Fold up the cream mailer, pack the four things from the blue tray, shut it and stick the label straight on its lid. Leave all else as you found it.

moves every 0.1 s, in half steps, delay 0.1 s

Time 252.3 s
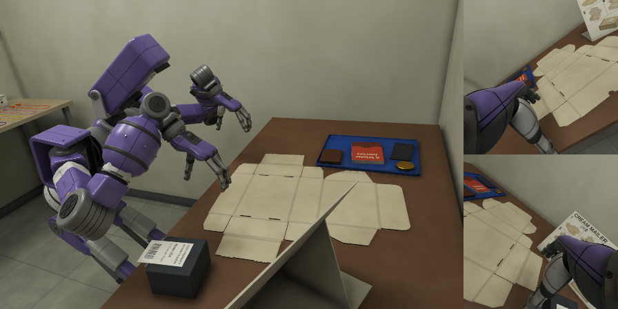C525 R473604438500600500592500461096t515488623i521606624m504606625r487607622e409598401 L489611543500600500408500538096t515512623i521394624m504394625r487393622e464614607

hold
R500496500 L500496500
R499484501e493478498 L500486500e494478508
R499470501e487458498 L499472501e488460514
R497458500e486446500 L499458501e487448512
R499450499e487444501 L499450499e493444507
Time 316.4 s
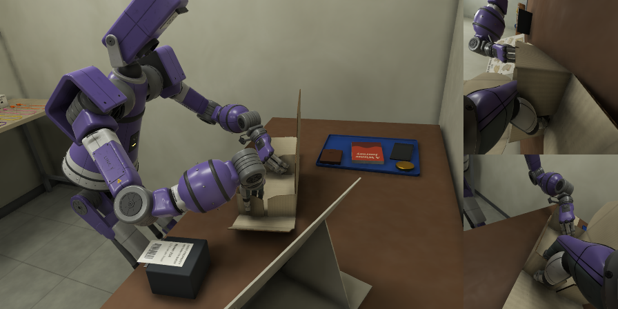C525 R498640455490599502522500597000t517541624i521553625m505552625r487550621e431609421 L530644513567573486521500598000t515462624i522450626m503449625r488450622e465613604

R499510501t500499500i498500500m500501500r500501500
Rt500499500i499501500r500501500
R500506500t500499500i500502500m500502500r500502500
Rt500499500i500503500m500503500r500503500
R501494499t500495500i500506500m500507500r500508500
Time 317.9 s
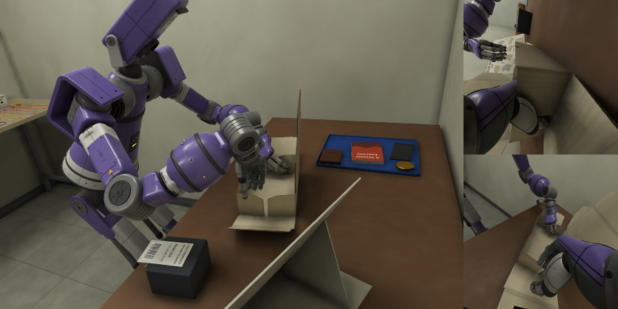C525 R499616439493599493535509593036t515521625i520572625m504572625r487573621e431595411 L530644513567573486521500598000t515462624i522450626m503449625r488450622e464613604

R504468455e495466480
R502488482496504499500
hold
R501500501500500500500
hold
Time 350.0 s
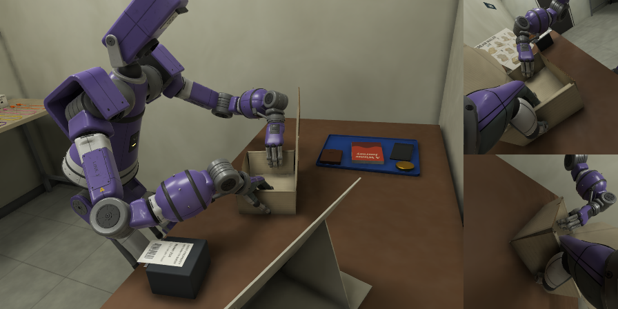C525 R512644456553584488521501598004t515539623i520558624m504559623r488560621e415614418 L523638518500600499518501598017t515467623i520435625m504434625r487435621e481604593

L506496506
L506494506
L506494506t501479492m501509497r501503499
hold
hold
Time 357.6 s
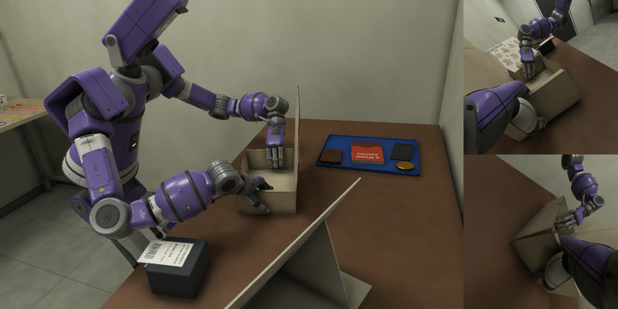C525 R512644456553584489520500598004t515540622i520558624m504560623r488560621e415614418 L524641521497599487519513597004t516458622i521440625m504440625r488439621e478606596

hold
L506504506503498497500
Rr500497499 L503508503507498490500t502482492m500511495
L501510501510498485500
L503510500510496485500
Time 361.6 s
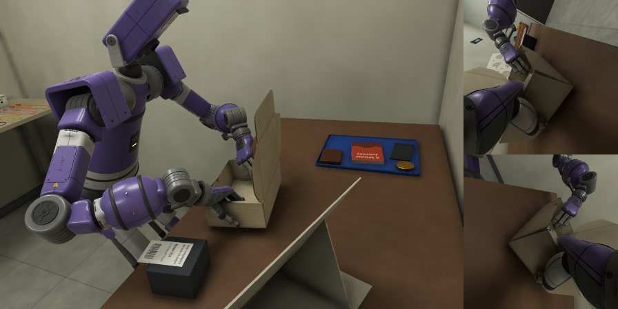C525 R489639438553583481533500595004t515540623i521559624m504560624r488560621e387602405 L509639500553583484530499595004t516461623i521442625m504442624r488441621e467616596

hold
hold
B501503498
B502506495
B503510492
B503512491
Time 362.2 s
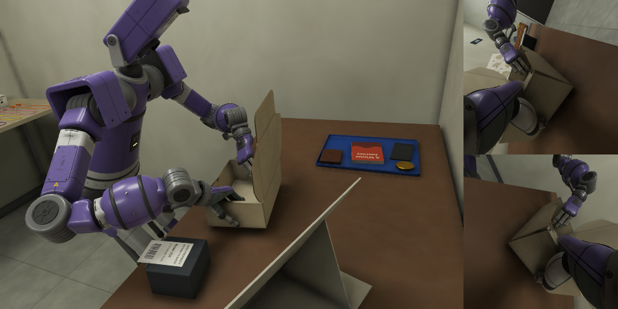C525 R489639438553583481533500594004t515540623i521559624m504560624r488560621e387602406 L509639500553583483531499595004t516461623i521442625m504442624r488441621e468616597

B504515488
B505518486
B506521483
B507524481
B508527479
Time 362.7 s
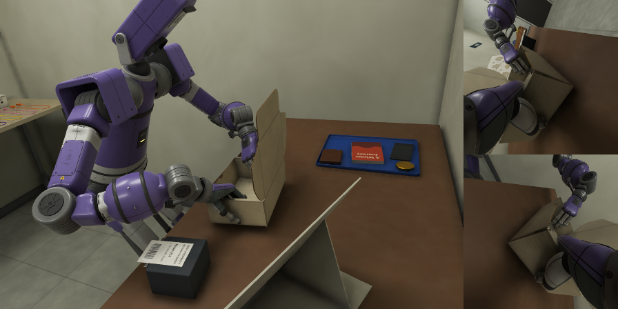C525 R490639441552583478538500592004t515540623i521559624m504560624r488560621e387602414 L513639502552583481536499593004t516461623i521442625m504442624r488441621e477616600

Rt502523490i499486494m500494498 B508529478
Lt503477489r500503499 B509531476
B509532475
B510534473
B511536472
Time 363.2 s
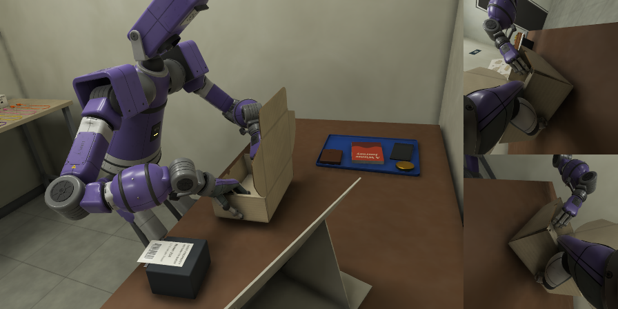C525 R493640447549583473547500588004t515540623i521559624m504560624r488560621e387602431 L522639506550583476545499589004t516461623i521442625m504442624r487442621e496616607

B512537471
B511538470
B511539469
B512539469
B512540469
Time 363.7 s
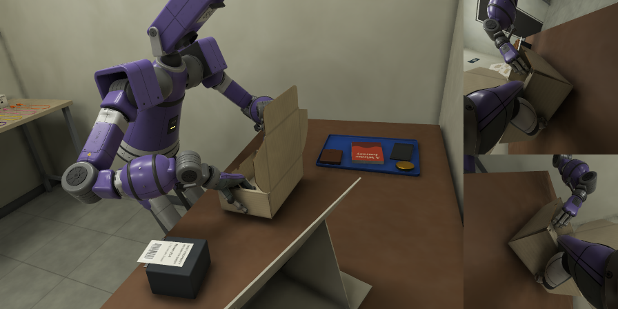C525 R496639454546583468557500582004t515540623i521559624m504560624r488560621e390602449 L532639509547583470555499584004t516461623i521442625m504442624r487442621e518616612

B512541468
B512541468
B512539469
B512539469
B512538470
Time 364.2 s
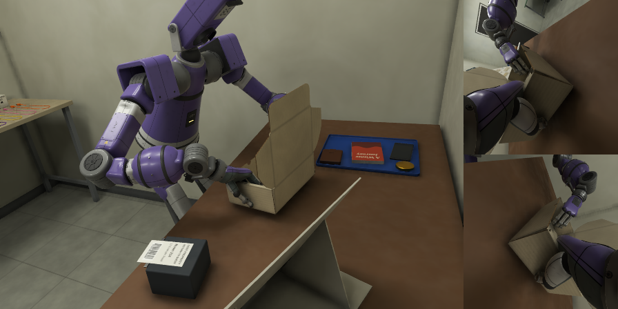C525 R501639460542583463566500575004t515540623i521559624m504560624r488560621e395602468 L543639510543583465564499577004t516461623i521442625m504442624r487442621e541616615

B511537471
B510535473
B510534473
B510532474
B509530477
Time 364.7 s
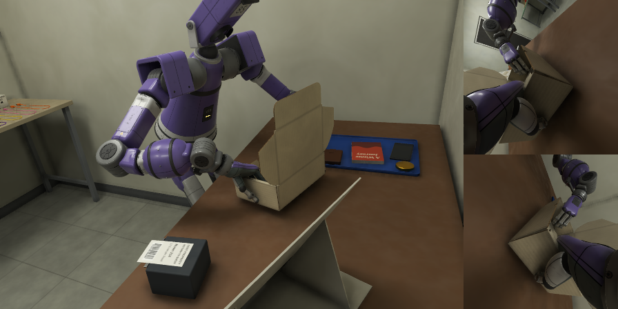C525 R505639464538583459573500569004t515540623i521559624m504560624r488560621e400602481 L552639511540583461571499571004t516461623i521442625m504442624r487442621e558616615

B508528478
B507526480
B506524481
B506521484
B505518486
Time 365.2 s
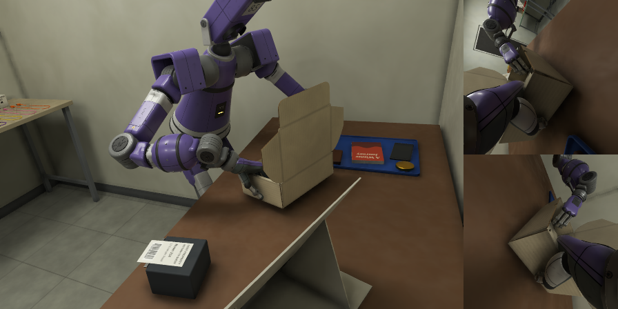C525 R509639468535583456578500563004t515540623i521559624m504560624r488560621e405602493 L559639511537583458576499565004t516461623i521442625m504442624r487442621e573616614

B504515488
B503511491
B503508493
B502505496
hold
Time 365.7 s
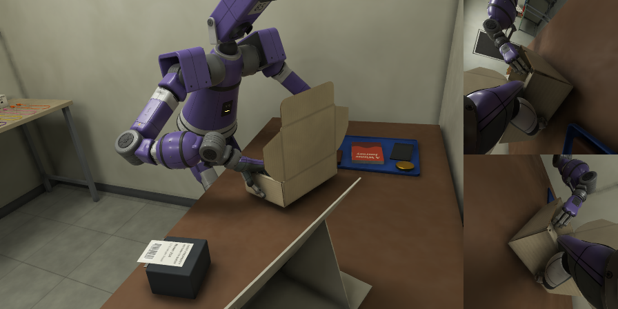C525 R511639469533583455580500560004t515540623i521559624m504560624r488560621e408602499 L562639510535583457578499562004t516461623i521442625m504442624r487442621e581616613

hold
hold
hold
hold
R503506500500500500500 L501506501500500500500
R504512501 L504512504
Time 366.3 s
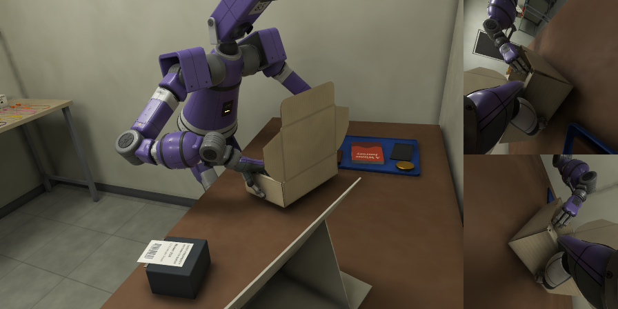C525 R511640469533583455580500560004t515540623i521559624m504560624r488560621e409602499 L562639510535583457578499562004t516461623i521442625m504442624r487442621e582616613

R506516503t501523489m501493497r500497499 L504516504
R507516504500498500500 L507516504
R507516502 L506516503500498500500
R507514502 L504514504
R504512501 L503510503
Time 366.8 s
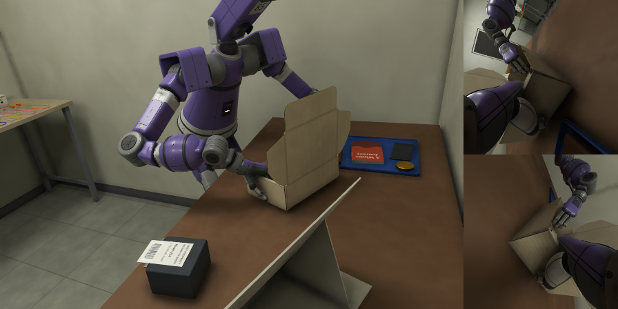C525 R513643470534583455579501561004t515540623i521559624m504560624r488560621e410604500 L563643511536583457578499563004t516461623i521442625m504442624r487442621e581616615

hold
Lt501477490i499514494m501506497
hold
Rt501518492i500490496m500495498r500498500 Lt501483493i499511496m500505498r501502499
Rt500506498i500496499m500498500r500499500 Lt500494498i500504499m499502500r500501500
Rt500499500i500501500m500501500r500501500 Lt500501500i500499500m499499500r500499500
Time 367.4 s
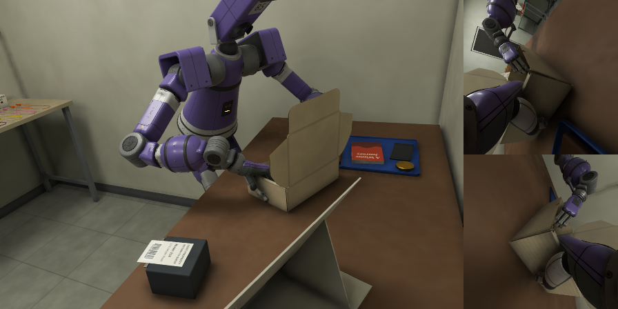C525 R513644470533584456579501561004t515540623i521558624m504560624r487560621e411605499 L564644511535584459577499563004t516461623i521442625m505442624r488442621e581616614

R500506500t500499500i500501500m500501500 L501504501t500501500i500499500m500499500r500499500
R500504500t500499500i500502500m500502500r500502500 L501502501t500501500i500498500m500498500r500498500
R499502501t500499500i500502500m500503500r500503500 Lt500502500i500498500m500498500r500497500
Rt500493500i500506500m500506500r500506500 L501500501t500507500i500494500m500494500r500494500
R499500501t500484500i500513500m500512500r500510500 Lt499514500i500488500m500489500r500490500
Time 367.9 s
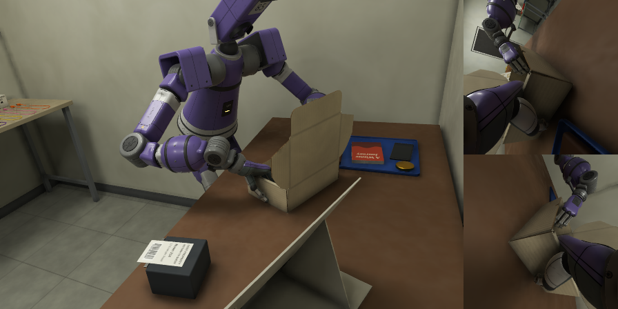C525 R513644470533583456579501561010t515537623i521561625m504562624r487563622e411605499 L564643511536584458577499563010t516464624i521439625m504439624r488439621e581616615

R500492500t500482501i500516501m500514501r500510500 L500492500t499514501m500489501r500490501
R500448500i500510501m500509501r500509500 L500452500r500492501
R499400501r500506500 L500406500
R494380503t500497500 L500384500
R484388504 L499390501
